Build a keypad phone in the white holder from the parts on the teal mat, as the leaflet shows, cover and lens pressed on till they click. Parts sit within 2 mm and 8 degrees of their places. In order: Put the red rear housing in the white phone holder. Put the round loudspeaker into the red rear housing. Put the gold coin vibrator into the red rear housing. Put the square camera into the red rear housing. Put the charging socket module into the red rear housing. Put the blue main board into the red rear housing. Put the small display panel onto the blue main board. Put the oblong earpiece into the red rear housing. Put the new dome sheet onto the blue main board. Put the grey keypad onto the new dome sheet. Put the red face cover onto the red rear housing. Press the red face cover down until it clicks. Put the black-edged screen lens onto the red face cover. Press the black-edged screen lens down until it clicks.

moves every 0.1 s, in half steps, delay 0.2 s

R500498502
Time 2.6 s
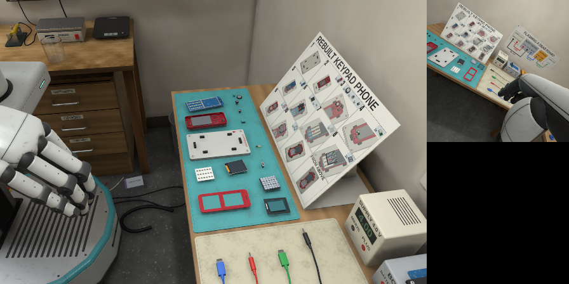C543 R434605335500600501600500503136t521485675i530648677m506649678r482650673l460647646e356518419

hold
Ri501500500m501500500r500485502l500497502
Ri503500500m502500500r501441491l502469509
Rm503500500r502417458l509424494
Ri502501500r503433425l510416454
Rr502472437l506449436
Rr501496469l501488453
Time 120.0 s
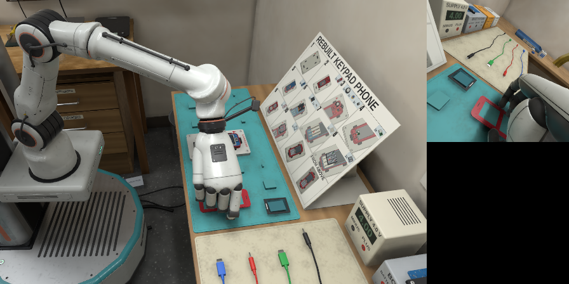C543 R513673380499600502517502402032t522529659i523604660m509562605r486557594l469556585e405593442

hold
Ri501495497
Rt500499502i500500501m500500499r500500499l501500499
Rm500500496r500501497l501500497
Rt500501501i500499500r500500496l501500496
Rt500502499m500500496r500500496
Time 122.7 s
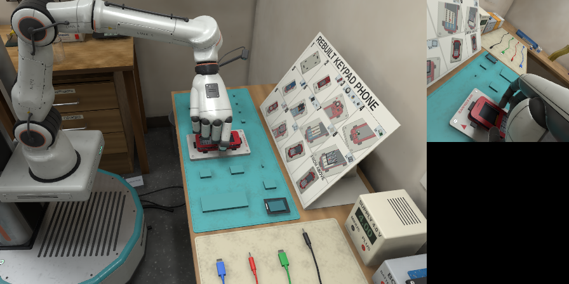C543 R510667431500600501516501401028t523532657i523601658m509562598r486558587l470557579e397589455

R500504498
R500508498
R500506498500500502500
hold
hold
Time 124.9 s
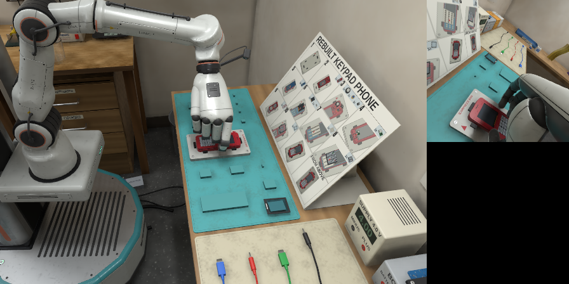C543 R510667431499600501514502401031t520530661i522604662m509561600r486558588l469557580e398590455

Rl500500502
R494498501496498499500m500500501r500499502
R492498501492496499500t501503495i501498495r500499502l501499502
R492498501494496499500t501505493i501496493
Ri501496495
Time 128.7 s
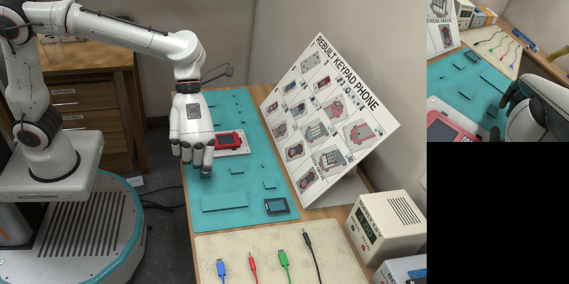C543 R498667409498600501517501401027t523533654i524600656m509562606r486557594l470556585e386587451

R527484480498502500500
R552488461
R575496446500502500500
R589500434500504498500
R593500433
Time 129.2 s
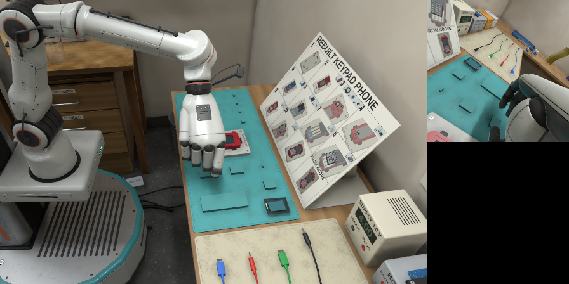C543 R506665403498600500516500401027t523533654i524600656m509562606r486557594l470556585e393588450

R595500431498502498500
R595500431496502497500
R586502438497502495500
R577502443499502496500
R563510455499502496500
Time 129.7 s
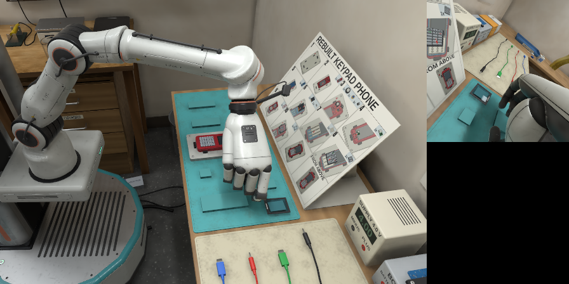C543 R532666385497600500513500401027t523533654i524600656m509562606r486557594l470556585e420602442

R547528467
R529528480
R511514492
hold
hold
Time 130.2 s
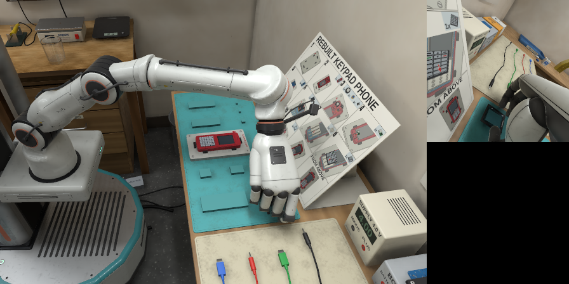C543 R544671376497600500512500401027t523533654i524600656m509562606r486557594l470556585e437619435

hold
hold
R500502502
R500506502500502498500
R498510502
R498508502
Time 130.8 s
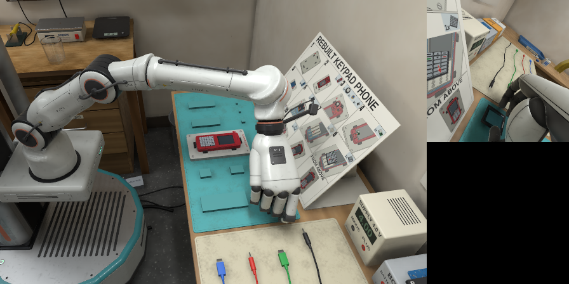C543 R545671376499600499512499401027t523533654i524600656m509562606r486557594l470556585e437618435

hold
hold
R498500500
hold
hold
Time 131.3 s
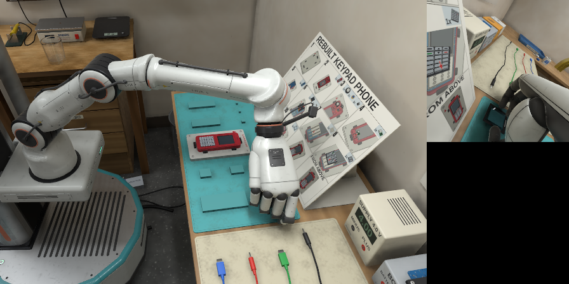C543 R545673376499600499511500401027t523533654i524600656m509562606r486557594l470556585e436618435

R498498500500498500500
R496500499
hold
hold
hold
R500496502
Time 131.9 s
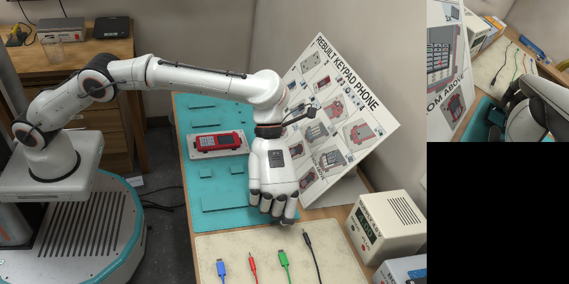C543 R545674376499600500512500401027t523533654i524600656m509562606r486557594l470556585e436617435

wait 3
Rt501507500i500495500
hold
Ri501495500
Rt500499500i500499500
Rt500500499i500499499m500500497r500501498l501500497
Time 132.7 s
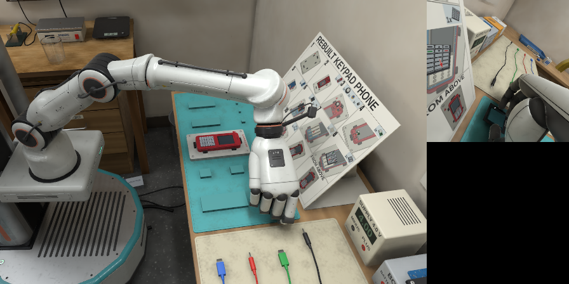C543 R545674376499600500512500401021t524537654i524597656m509562606r486557594l470556585e436617435

Ri500498499m500499495r500501496l501500496
R498498502t500501500
Rm500500496r500501497l500501497
hold
hold
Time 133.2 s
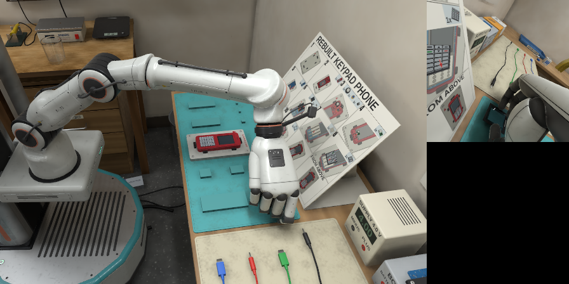C543 R545674376499600500512500401020t524537654i524596656m509561601r486557590l470556581e436617435

R498496500t500502500m500500499r499500498
R498494500
R498490502
R497484504
R489470519
R478458537
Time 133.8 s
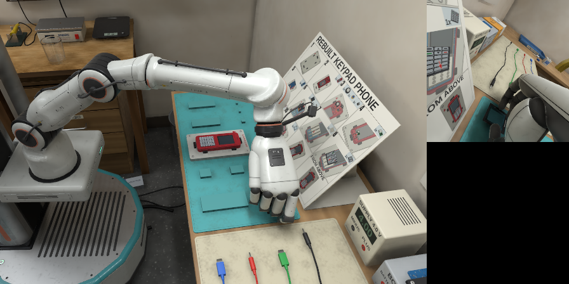C543 R545673376499600500512500401020t524538655i524596656m509562598r486558587l469557579e436617435

R462464567498498500500
R448482589
R440494604500498500500
R440498606502498502500
R440500606502498502500
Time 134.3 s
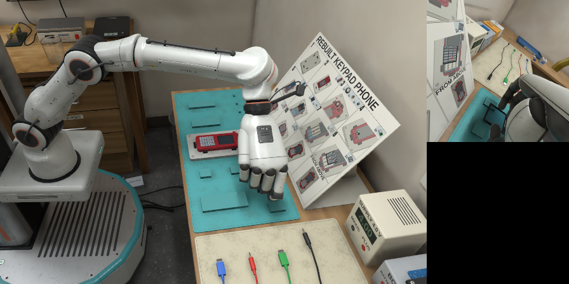C543 R538666389500600499513499401020t524538655i524596656m509562598r486558587l469557579e426606442

R440500606502498502500
R438500608502496502500
R443500601
R453506582
R467510558
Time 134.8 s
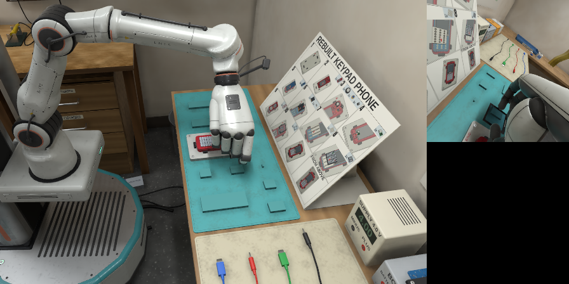C543 R523665415501600498515498401020t524538655i524596656m509562598r486558587l469557579e407593452

R481508530
hold
hold
R500498498502498502500
R500498500
